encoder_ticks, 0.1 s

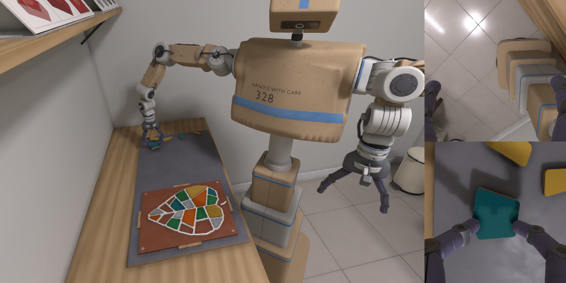R joints 43 97 -103 82 -30 12 -60, 99 -670 52, 0 0 -100, -78 63 0, 38, tips 0 -27 146, 0 28 147. L joints 119 40 -110 124 -77 17 -97, 324 260 285, 0 0 -100, 0 -100 0, 126, tips 0 75 146, 0 -74 147. Torso joints 623. Base. Camera 868 157 753, -72 -42 -55, -49 87 -3
2533,3153,878,2977,1704,2187,1362,38,0,-27,146,0,28,147,3401,2500,794,3464,1177,2244,945,126,0,75,146,0,-74,147,623,0,0,2048

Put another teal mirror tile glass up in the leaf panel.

2545,3159,929,3079,1646,2105,1346,23,0,-14,143,0,10,141,3401,2500,794,3463,1177,2244,944,126,0,75,146,0,-74,147,623,0,0,2048
